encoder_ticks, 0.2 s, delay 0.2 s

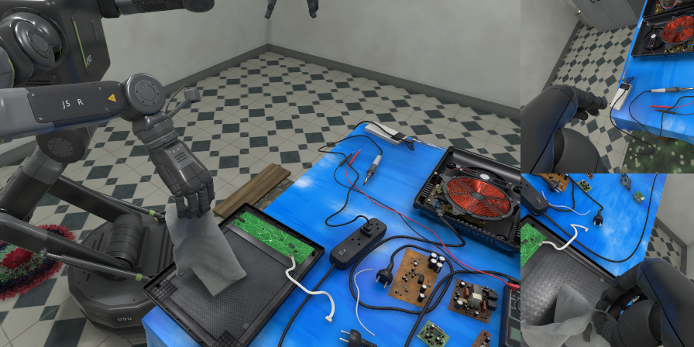R joints 23 97 -30 132 55 -76 92, 349 -433 209, -6 6 -100, 70 -71 -9, 2, tips 17 41 122, 21 58 125, 3 58 125, -12 53 122, -28 55 109. L joints 95 1 -49 66 40 -104 45, 600 -3 447, -1 0 -100, -100 0 1, 96, tips 15 12 123, 21 -106 124, 4 -106 125, -13 -107 122, -28 -104 102. Torso joints 266. Camera 428 -914 667, 8 77 -63, 99 -10 0
2308,3153,1707,3546,2674,1178,3091,2,17,41,122,21,58,125,3,58,125,-12,53,122,-28,55,109,3125,2060,1490,2803,2501,861,2559,96,15,12,123,21,-106,124,4,-106,125,-13,-107,122,-28,-104,102,266

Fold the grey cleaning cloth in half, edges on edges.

2308,3153,1707,3546,2675,1178,3091,0,16,51,118,21,50,122,5,54,123,-12,53,122,-28,55,109,3125,2060,1490,2803,2501,861,2559,96,15,12,123,21,-106,124,4,-106,125,-13,-107,122,-28,-104,102,266
